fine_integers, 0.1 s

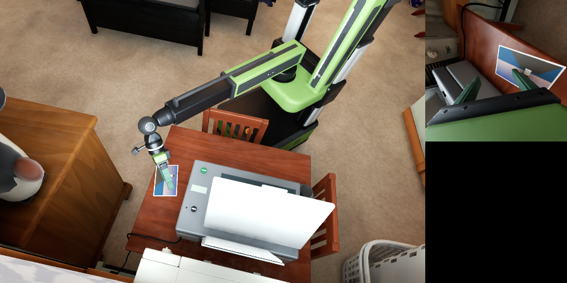R 851 218 54, 6 66 -75, -8 -75 -66, 84. Camera 983 625 1053, -34 -41 -85, -84 54 8
85077,21798,5441,-24203,1198,-394,8424

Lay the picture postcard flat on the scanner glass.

85066,22161,4311,-24992,1238,-353,8424
